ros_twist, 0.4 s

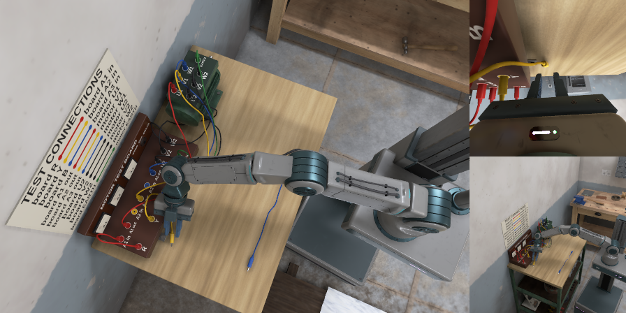R 457 -597 55, 66 23 -72, -32 95 1, 23. Base. Camera 440 -411 1171, -25 -12 -96, -49 87 2

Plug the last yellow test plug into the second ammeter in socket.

twist: {linear: {x: 0.026, y: 0.004, z: -0.028}, angular: {x: 0.00, y: 0.00, z: 0.03}}
gripper: {position: 0.025}
cmd_vel: {linear: {x: 0.000, y: 0.000}, angular: {z: 0.000}}
